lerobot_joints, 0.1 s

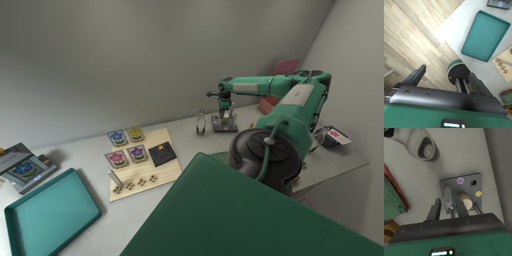R joints 88 102 -109 85 -88 69 -52, 329 -769 139, 0 0 -100, 56 -83 0, 36. L joints 124 56 -111 92 109 -98 34, 591 382 463, 0 0 -100, 0 -100 0, 110. Torso joints 726. Base. Head -57 44. Camera 99 -70 720, 39 -60 -70, -84 -55 0
{"right_j1.pos": 87.9, "right_j2.pos": 102.3, "right_j3.pos": -109.2, "right_j4.pos": 85.3, "right_j5.pos": -87.7, "right_j6.pos": 68.6, "right_j7.pos": -51.9, "right_grip.pos": 33, "left_j1.pos": 124.5, "left_j2.pos": 55.8, "left_j3.pos": -110.9, "left_j4.pos": 91.6, "left_j5.pos": 109.0, "left_j6.pos": -97.7, "left_j7.pos": 33.6, "left_grip.pos": 100, "t1.pos": 725.6, "forward.pos": 0.0, "left.pos": 0.0, "turn_left.pos": 0.0, "pan.pos": -56.9, "tilt.pos": 44.4}

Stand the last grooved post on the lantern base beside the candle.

{"right_j1.pos": 89.9, "right_j2.pos": 103.9, "right_j3.pos": -105.7, "right_j4.pos": 86.9, "right_j5.pos": -89.0, "right_j6.pos": 74.0, "right_j7.pos": -51.6, "right_grip.pos": 33, "left_j1.pos": 124.4, "left_j2.pos": 55.9, "left_j3.pos": -110.9, "left_j4.pos": 91.7, "left_j5.pos": 109.0, "left_j6.pos": -97.6, "left_j7.pos": 33.6, "left_grip.pos": 100, "t1.pos": 727.1, "forward.pos": 0.0, "left.pos": 0.0, "turn_left.pos": 0.0, "pan.pos": -56.9, "tilt.pos": 44.4}
